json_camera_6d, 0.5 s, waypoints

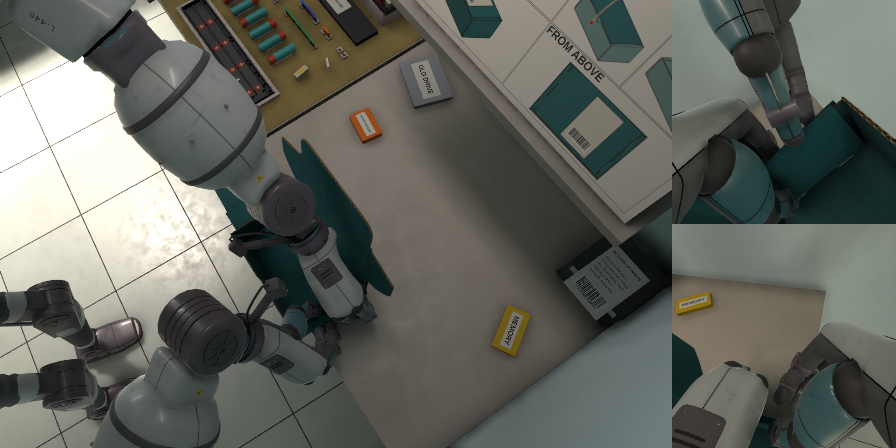R -26 159 845, 27 -28 92, 52 85 10, 17, tips 21 39 153, 30 77 154, 6 77 154. L 24 127 906, 28 25 93, -51 -78 37, 7, tips 22 -45 152, 29 -72 153, 6 -72 152. Base. Camera 934, -6 -33 -94
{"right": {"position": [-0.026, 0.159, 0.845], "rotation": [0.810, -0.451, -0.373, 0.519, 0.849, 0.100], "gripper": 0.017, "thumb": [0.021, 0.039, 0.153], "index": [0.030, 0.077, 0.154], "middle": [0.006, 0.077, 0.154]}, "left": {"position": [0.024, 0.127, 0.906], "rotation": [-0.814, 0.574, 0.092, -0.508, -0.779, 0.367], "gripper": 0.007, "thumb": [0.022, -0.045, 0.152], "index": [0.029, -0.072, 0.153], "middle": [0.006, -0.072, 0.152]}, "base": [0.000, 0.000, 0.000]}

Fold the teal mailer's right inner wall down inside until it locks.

{"right": {"position": [-0.027, 0.152, 0.853], "rotation": [0.762, -0.483, -0.431, 0.540, 0.842, 0.011], "gripper": 0.024, "thumb": [0.021, 0.035, 0.153], "index": [0.030, 0.081, 0.154], "middle": [0.006, 0.081, 0.154]}, "left": {"position": [0.024, 0.127, 0.906], "rotation": [-0.814, 0.574, 0.093, -0.508, -0.780, 0.366], "gripper": 0.000, "thumb": [0.024, -0.075, 0.139], "index": [0.029, -0.054, 0.145], "middle": [0.006, -0.065, 0.149]}, "base": [0.000, 0.000, 0.000]}
